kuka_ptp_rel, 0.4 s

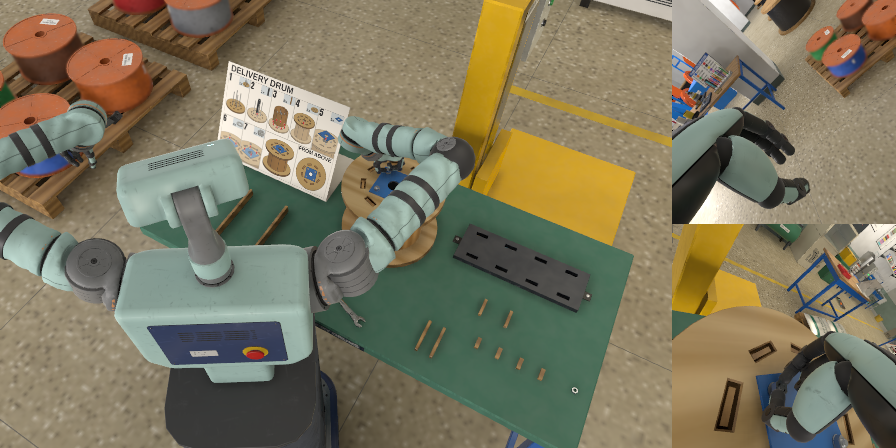R joints 90 71 -100 106 -147 111 -80, 465 -365 196, 0 0 -100, 17 -99 0, 3, tips 15 27 90, 16 49 91, 5 36 59. L joints 102 93 -87 125 122 -127 160, 398 377 348, 0 0 -100, -41 -91 0, 27, tips 13 -20 104, 18 -59 105, 3 -59 105. Torso joints 346. Base. Camera -466 -208 1289, 57 -1 -82, -3 -100 -1

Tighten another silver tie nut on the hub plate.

R: PTP_REL {A1 -1.66, A2 -10.22, A3 2.17, A4 -24.30, A5 12.61, A6 20.33, A7 18.03}
R: GRIP(0.0)
R: SET_thumb({thumb_x -0.8, thumb_y -5.3, thumb_z 4.5})
R: SET_index({index_x -1.1, index_y 4.2, index_z 4.6})
R: SET_middle({middle_x 0.0, middle_y 0.1, middle_z -2.8})
L: GRIP(26.6)
